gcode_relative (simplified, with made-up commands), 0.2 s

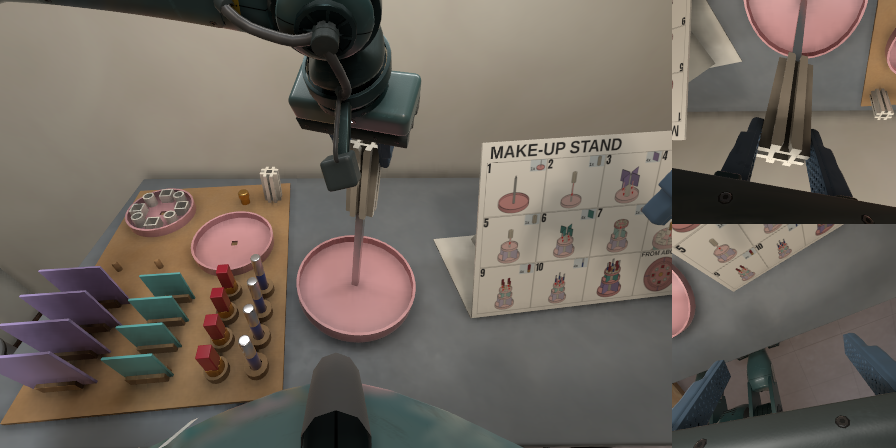R 302 -351 319, -1 -1 -100, -16 -99 1, 110. L 438 -37 298, 50 -20 -84, 36 93 0, 40. Base. Camera 111 0 498, 71 0 -70, 0 -100 0

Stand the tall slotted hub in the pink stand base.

T2 G91 G1 X0.0 Y0.0 Z-7.3 A0.0 B0.0 C0.0 S0.0
